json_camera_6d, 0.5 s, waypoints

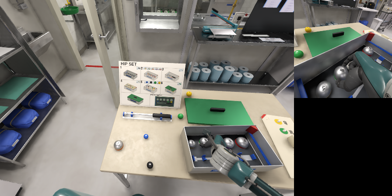R 310 233 660, -23 33 92, 85 -39 36, 26, tips 15 18 124, 15 74 125, 6 45 63, -10 42 56, -22 42 51. Base. Camera 692, 0 -67 -74
{"arm": {"position": [0.310, 0.233, 0.660], "rotation": [-0.473, -0.860, 0.190, 0.850, -0.389, 0.355], "gripper": 0.026, "thumb": [0.015, 0.018, 0.124], "index": [0.015, 0.074, 0.125], "middle": [0.006, 0.045, 0.063], "ring": [-0.010, 0.042, 0.056], "little": [-0.022, 0.042, 0.051]}, "base": [0.000, 0.000, 0.000]}

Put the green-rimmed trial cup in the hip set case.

{"arm": {"position": [0.311, 0.243, 0.672], "rotation": [-0.470, -0.861, 0.196, 0.854, -0.388, 0.346], "gripper": 0.011, "thumb": [0.016, 0.041, 0.119], "index": [0.017, 0.053, 0.120], "middle": [0.006, 0.045, 0.063], "ring": [-0.011, 0.042, 0.057], "little": [-0.021, 0.042, 0.051]}, "base": [0.000, 0.000, 0.000]}
